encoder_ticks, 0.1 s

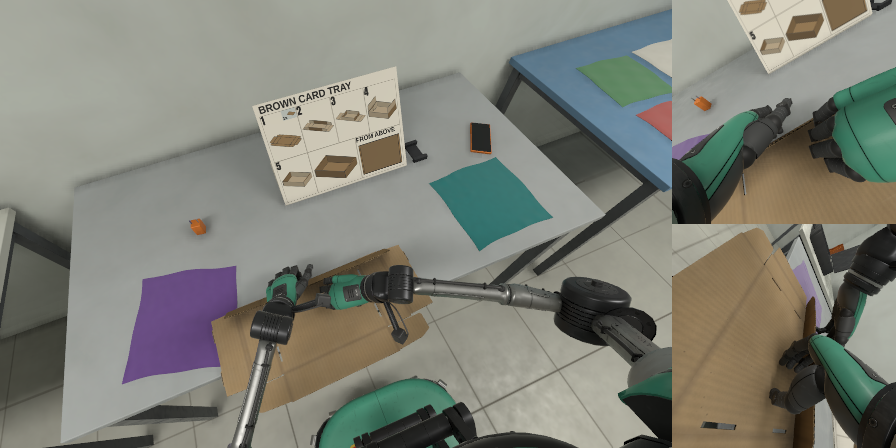R joints 42 30 -70 100 40 -45 -24, 442 38 819, 38 -3 -92, 14 99 3, 40, tips 16 19 124, 20 73 125, 4 75 125, -12 75 122, -28 77 109. L joints 12 31 -27 109 23 -62 37, 475 132 832, -1 -24 -97, -100 3 0, 0, tips 64 -96 80, 23 -81 105, 5 -84 111, -13 -78 106, -31 -68 90. Torso joints 313. Base. Camera 201 111 1601, 49 -15 -86, -34 -94 -4
2523,2390,1253,3187,2498,1540,1776,40,16,19,124,20,73,125,4,75,125,-12,75,122,-28,77,109,2181,2400,1744,3283,2307,1342,2468,0,64,-96,80,23,-81,105,5,-84,111,-13,-78,106,-31,-68,90,313,0,0,2048

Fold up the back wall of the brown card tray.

2522,2380,1245,3160,2489,1534,1775,47,17,17,125,22,83,127,4,76,125,-12,75,122,-28,77,109,2171,2400,1744,3287,2299,1344,2476,0,64,-96,79,23,-81,105,5,-84,111,-13,-79,105,-31,-64,89,313,0,0,2048
